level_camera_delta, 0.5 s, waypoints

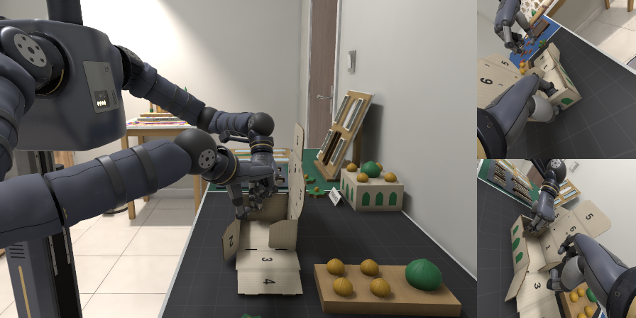R 31 268 663, 30 93 20, 55 -34 77, 22, tips 16 21 107, 17 73 108, 7 44 75, -10 40 66, -21 39 59. L 43 335 840, 3 100 -3, 7 3 100, 3, tips 15 -38 123, 23 -57 123, 7 -56 122, -10 -44 54, -22 -41 51. Base. Camera 378, 0 24 97, 100 2 0

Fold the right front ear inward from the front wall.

R466506509510539499500t501500500i500500500m500500499l500500500 L498515502501499504497t505465481i498512495m498512494r500500501l501500500
